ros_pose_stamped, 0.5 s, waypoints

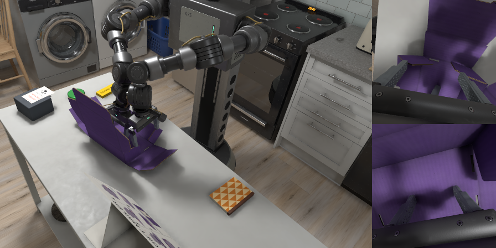R 623 -27 16, 20 -1 -98, -3 -100 0, 80. L 602 117 92, -13 1 -99, 99 -2 -13, 109. Camera 1252 735 918, -63 -42 -65, -61 79 8
right_pose: {position: {x: 0.6235, y: -0.0273, z: 0.0164}, orientation: {x: 0.995, y: -0.013, z: 0.101, w: 0.001}}
right_gripper: {position: 0.0799}
left_pose: {position: {x: 0.6019, y: 0.1169, z: 0.0917}, orientation: {x: -0.714, y: -0.697, z: 0.045, w: 0.048}}
left_gripper: {position: 0.1093}

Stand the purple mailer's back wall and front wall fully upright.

right_pose: {position: {x: 0.6238, y: -0.0274, z: 0.0053}, orientation: {x: 0.995, y: -0.012, z: 0.096, w: 0.001}}
right_gripper: {position: 0.0801}
left_pose: {position: {x: 0.6373, y: 0.1155, z: 0.0764}, orientation: {x: -0.717, y: -0.698, z: 0.002, w: 0.003}}
left_gripper: {position: 0.0483}
